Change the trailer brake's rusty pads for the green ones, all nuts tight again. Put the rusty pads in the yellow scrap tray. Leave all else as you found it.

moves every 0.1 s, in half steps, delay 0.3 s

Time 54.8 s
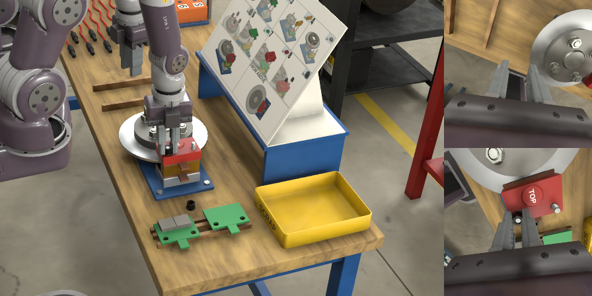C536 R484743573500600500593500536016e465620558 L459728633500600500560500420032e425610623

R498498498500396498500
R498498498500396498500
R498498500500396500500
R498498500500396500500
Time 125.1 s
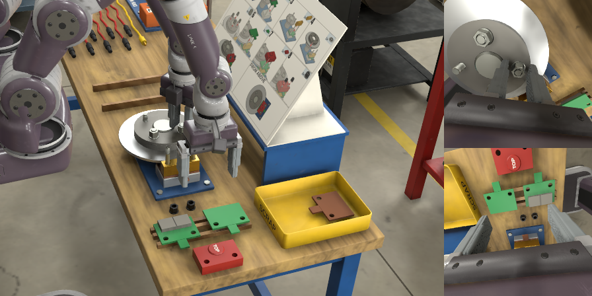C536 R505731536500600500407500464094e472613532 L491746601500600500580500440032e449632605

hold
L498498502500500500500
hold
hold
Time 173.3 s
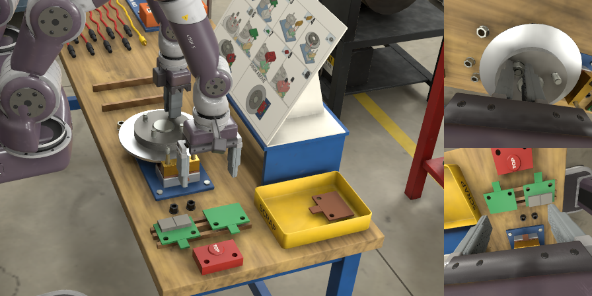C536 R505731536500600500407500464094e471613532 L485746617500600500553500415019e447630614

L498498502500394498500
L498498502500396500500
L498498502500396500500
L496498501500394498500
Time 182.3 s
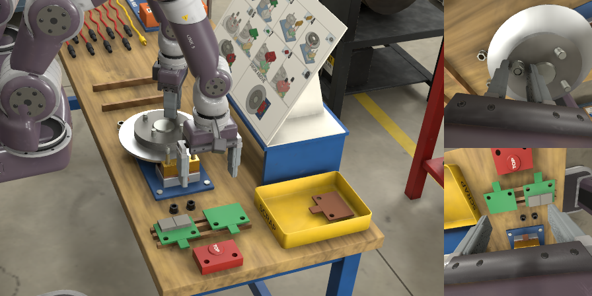C536 R505731536500600500407500464094e471613532 L485745617500600500480500402032e447629614

L498498500500610500500
L498498500498608500500
L498500500498608500500
L498500502500608500500
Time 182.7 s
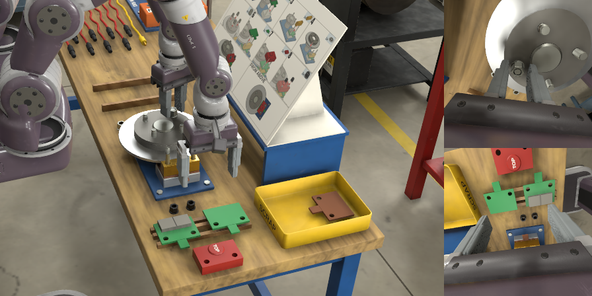C536 R505732536500600500407500464094e471613532 L485745617500600500418500442032e447629614

L498498502500608500500
L498498500500608500500
L498498500500608500500
L498498500500608500500
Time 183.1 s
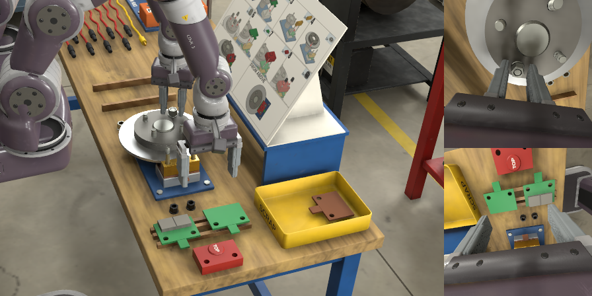C536 R505731536500600500407500464094e471613532 L485745617500600500403500522032e447629614

L498498502500608500500
L496498501500608502500
L496498499500608502500
L498500500500608500500
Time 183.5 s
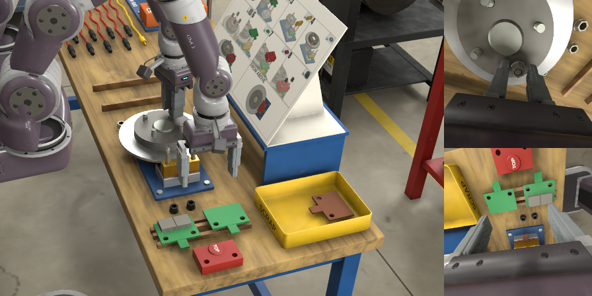C536 R505731536500600500407500464094e471613532 L485745617501600500451500587032e447629614

L500500500500608498500
L498498500500608500500
L498498502500606500500
L498498502500606500500
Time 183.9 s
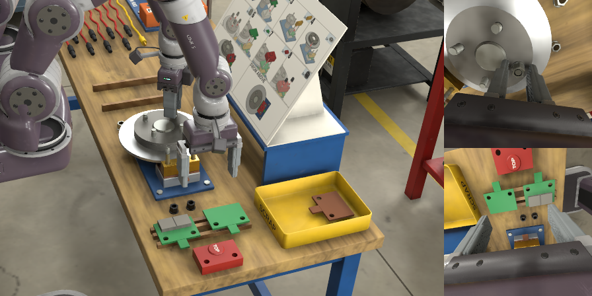C536 R505731536500600500407500464094e471613532 L485745617500600500532500595032e447629615

L498498500500608500500
L498498500500608500500
L498498502500608500500
L498498502500604500500
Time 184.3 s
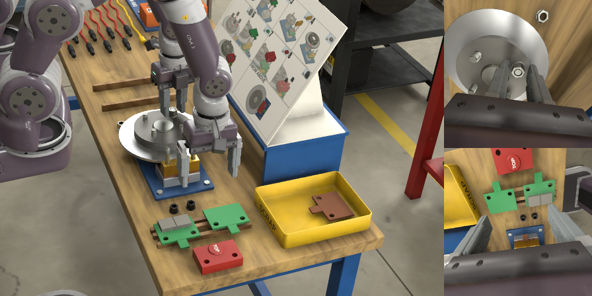C536 R505731536500600500407500464094e471613532 L485745617500600500592500540032e447629615

L498500500500582500500
L498500500500556498469
L498498502500530498500
L498498502500512500500
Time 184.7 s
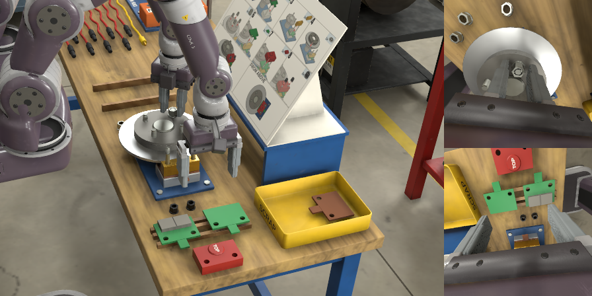C536 R505731536500600500407500464094e471613532 L485745617500600500591500460032e447629615

hold
hold
hold
hold
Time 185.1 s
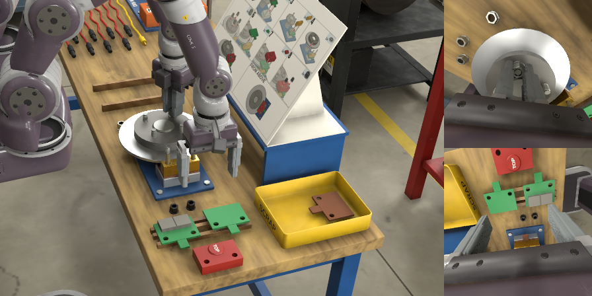C536 R505732536500600500407500464094e471613532 L485745617500600500577500436019e447629614

L496498499500456500500
L496498499500410500500
L496498499500396500500
L496498499500396500500
L496498499500396500500
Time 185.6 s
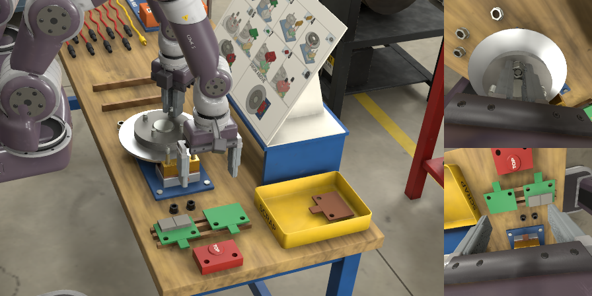C536 R505732536500600500407500464094e471613532 L485745617500600500585500447019e447629614

L496498499500396500500
L496498499500396500500
L496498499500394500500
L496498499500396498500
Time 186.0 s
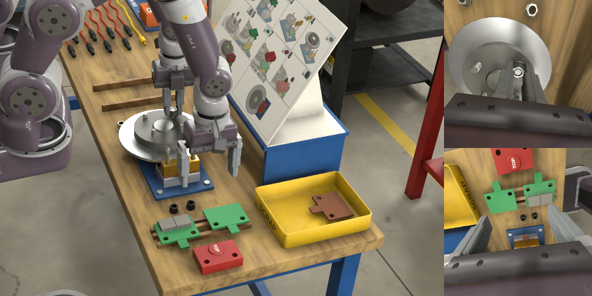C536 R505732536500600500407500464094e471613532 L485745617500600500594500534019e447629614

L496498499500396498500
L496498499500396500500
L496498499500396500500
L496498499500396500500
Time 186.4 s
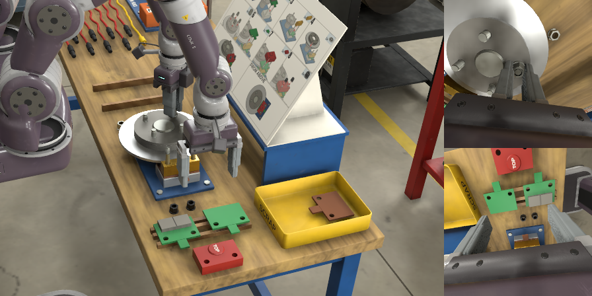C536 R505731536500600500407500464094e471613532 L485745617501600500541500591019e447629614

L496498499500396500500
L496498499500396500500
L496498499500396500500
L496498499500394500500
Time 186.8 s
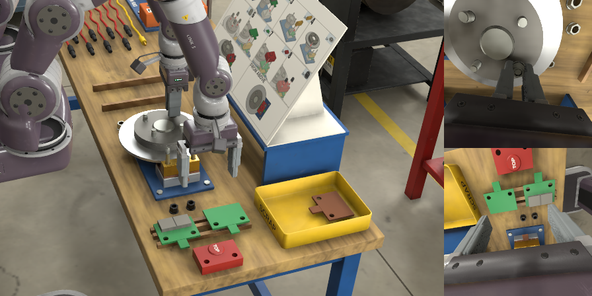C536 R505731536500600500407500464094e471613532 L485745617500600500462500593019e446629614

L496498499500396500500
L496498499500396500500
L496498499500396500500
L496498499500396498500
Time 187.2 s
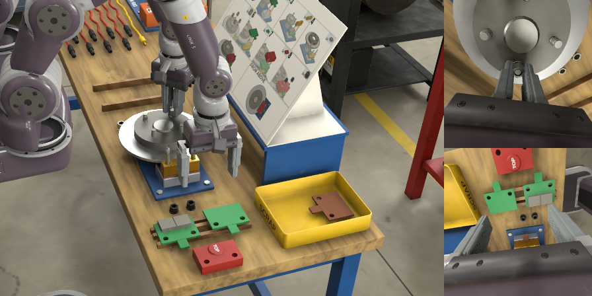C536 R505731536500600500407500464094e471613532 L485745617500600500407500537019e446629614

L496498499500396498500
L496498499500396500500
L496498499500396500500
L496498499500394500500
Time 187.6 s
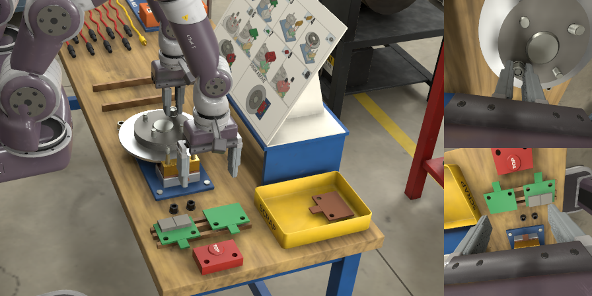C536 R505732536500600500407500464094e471613532 L485745617500600500405500468019e446629614

L496498499500404500513
L496498499500442500500
L498498500500490500500
L500498500500544500500
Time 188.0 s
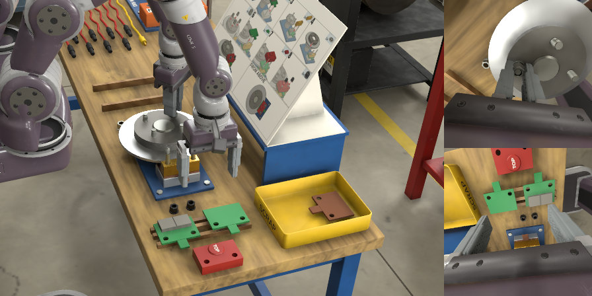C536 R505731536500600500407500464094e471613532 L485745617500600500466500406019e446629615

L498498502500586500500
L498498502500604500500
L498498500500606500500
L498498500500604500500
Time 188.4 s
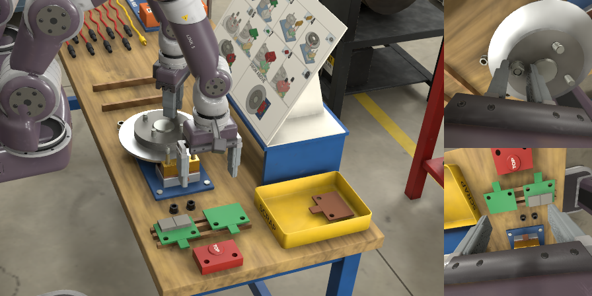C536 R505731536500600500407500464094e471613532 L485745617500600500459500409032e446629614

L498498502500606500500
L498498502500606500500
L498498500500606500500
L498498500500604500500
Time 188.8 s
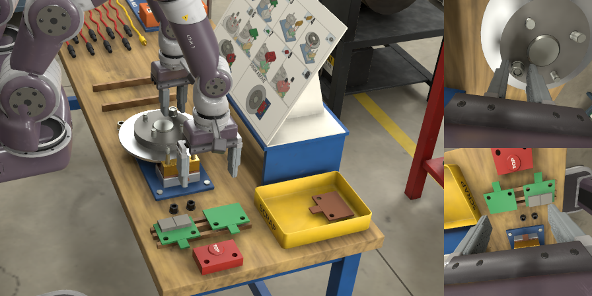C536 R505731536500600500407500464094e471613532 L485745617500600500405500467032e446629614

L498500502500604500500
L498500502500606502500
L496498499500606502500
L498498500500606500500
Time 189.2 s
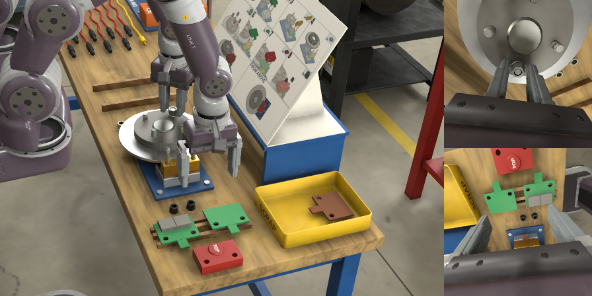C536 R505731536500600500407500464094e471613532 L485745617500600500407500537032e446629614

L498498500500606500500
L498498502500604500500
L498498502500604500500
L498498500500606500500
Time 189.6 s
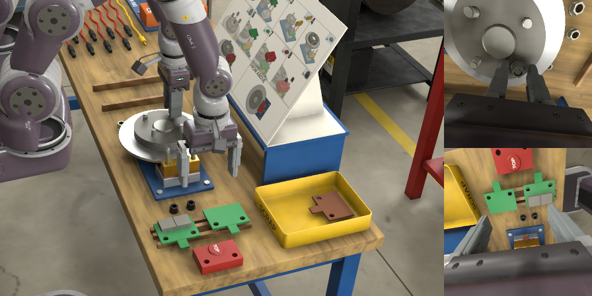C536 R505731536500600500407500464094e471613532 L485745617500600500473500596032e446629614

L498498500500604502500
L498498500500606500500
L498500500500598500500
L498500502500570500500
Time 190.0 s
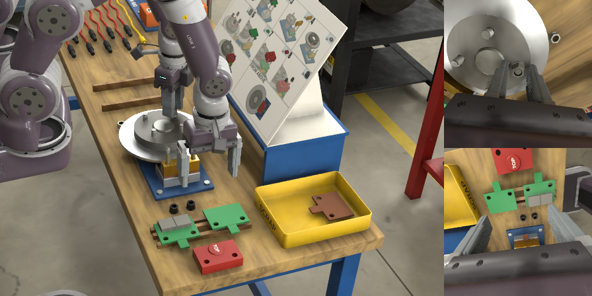C536 R505731536500600500407500464094e471613532 L485745617500600500552500586032e446629614

L498498502500538500469
L498498500500516500500
L498498500500506500500
hold
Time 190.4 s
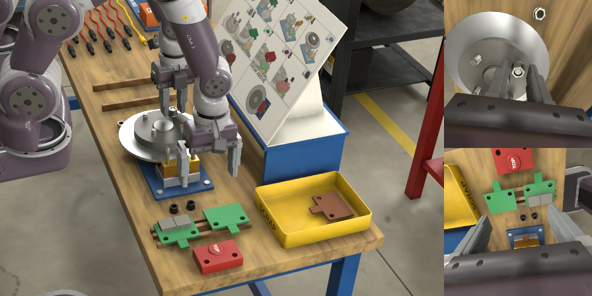C536 R505731536500600500407500464094e471613532 L485745617500600500592500539032e446629615

hold
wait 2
L496498499500458500500
L496498499500414498500
L496496499500400500500
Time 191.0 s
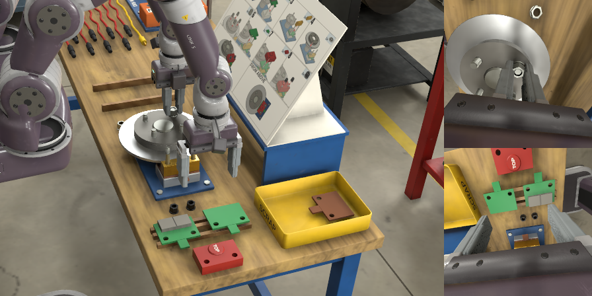C536 R505731536500600500407500464094e471613532 L485745617500600500594500535019e446629614

L498496500500402500500
L498496500500402500500
L498496500500400500500
L498496500500400498500
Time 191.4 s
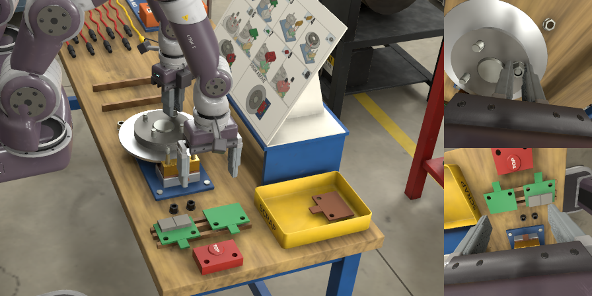C536 R505732536500600500407500464094e471613532 L485745617500600500564500577019e446629614

L498496500500400498500
L498496500500400500500
L498494500500400500500
L498494500500400498500
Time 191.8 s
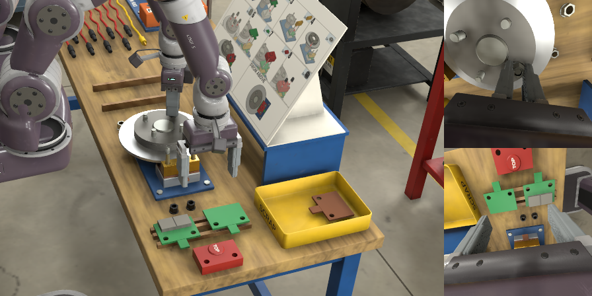C536 R505731536500600500407500464094e471613532 L485745617500600500493500600019e446629614

L498494500500400498500
L498494500500400500500
L496494499500400500500
L496494499500400498500
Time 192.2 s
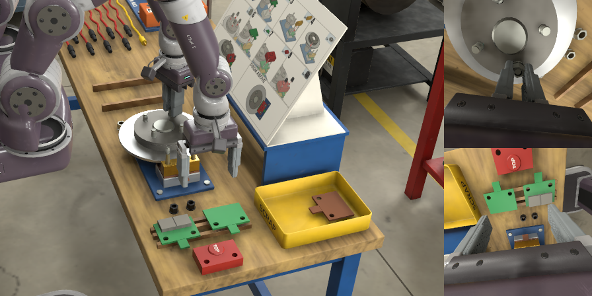C536 R505732536500600500407500464094e471613532 L485745617500600500426500567019e446629614

L496492499500402500500
L498496502500400500500
Re500502500 L498500502500406500500e508498501
L498500500500444500500
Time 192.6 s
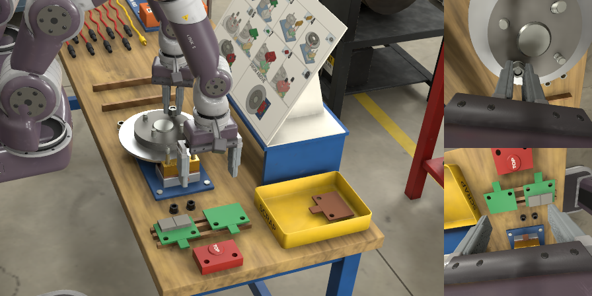C536 R505731536500600500407500464094e471613532 L485744617500600500400500496019e446629614

L498498500
hold
hold
L498486502
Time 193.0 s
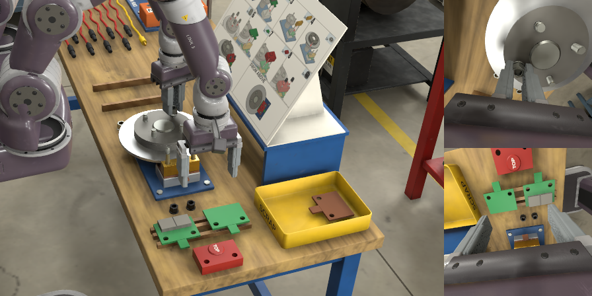C536 R505731536500600500407500464094e471613532 L485744617500600500421500438019e447628615

L496474501
L493466507500514500500
L488464516500534500500
L479476531500562500500
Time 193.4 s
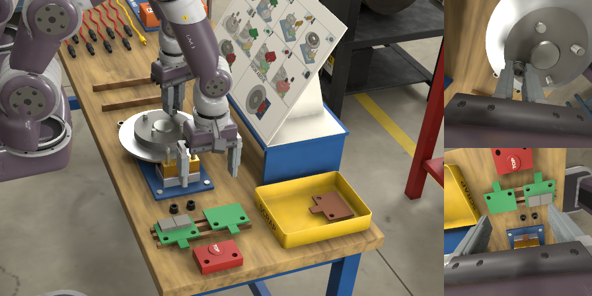C536 R505732536500600500407500464094e471613532 L485743617500600500422500438019e446628615

L469494544500584500500
L464514551500594500500
L464528551502598500500
L467536548502598500500
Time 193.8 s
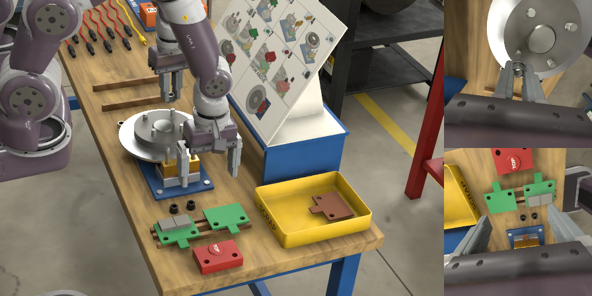C536 R505731536500600500407500464094e471613532 L483737621501600500408500461019e442622617

L469542546502598500500
L472546542502596500500
L475552535500594500500
L482558526500580500500
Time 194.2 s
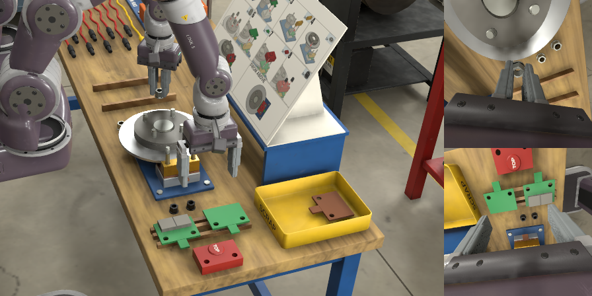C536 R505731536500600500407500464094e471613532 L476741631501600500403501525019e441624624

L490560517502560500500
L493552507502532500500
L496542499500510498500
L498530498500502498500
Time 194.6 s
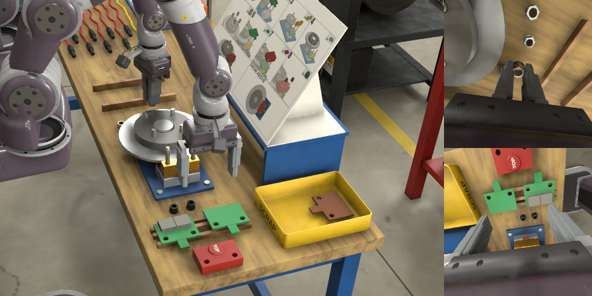C536 R505731536500600500407500464094e471613532 L470754640500600499449501586019e445632631

L498518500
L498508500
L498502500500500500513
L498500500
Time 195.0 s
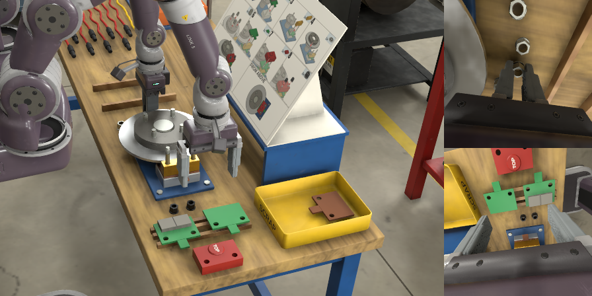C536 R505731536500600500407500464094e471613532 L469764641500600500462500592019e448641633

L498500500
hold
hold
hold
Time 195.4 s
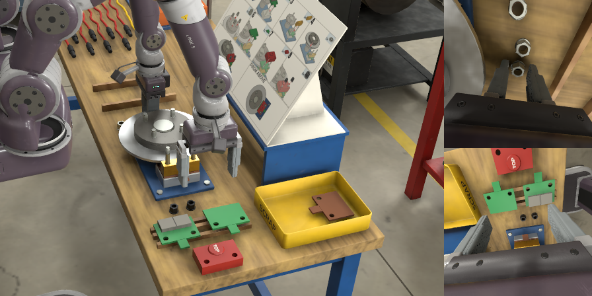C536 R505731536500600500407500464094e471613532 L469766641500600500462500592032e449642633

R495500509504500501500 L498486500
R489502523506500501500 L498468500
R480504544510498503500 L498442500
R473504563515498506500 L498422500500506498540
R466506580519500507500 L499430496497532493540
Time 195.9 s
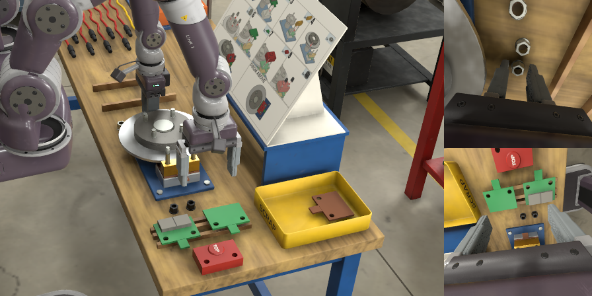C536 R505732538500600502407500464094e471613532 L469764641500600500462500592032e449641633

R463508590521500507500 L499448490491560491540
R462508594523500509500 L500462488488576488527
R463508592523500509500 L500470486486584488500
R466506584521500507500 L498472484488586486500
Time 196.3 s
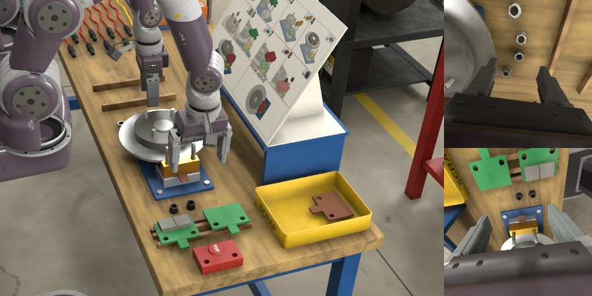C536 R499733553495599512407500464094e471614537 L469750640504600498478503598076e442629631

R472504571519500507500 L498470486492584485500
R479502549516500504500 L498472486495578481500
R486500530512498502500 L498476484493574477500
L498476484491570478500
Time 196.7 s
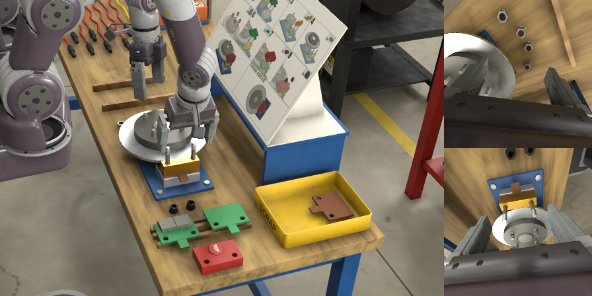C536 R492736572490596526407500464094e470617544 L470743637509599485541510591094e435625632

R497498504 L498478486490562482500
L497484490492546487500
L497490493495530491500
L499494496
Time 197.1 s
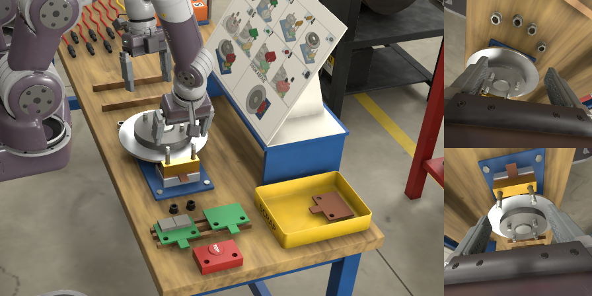C536 R489736577488594532407501464094e469619546 L469738634513596476580504560094e429624632

L498496498498502500500
hold
L498500500500500500500
R498500500e492508497 Le492510497
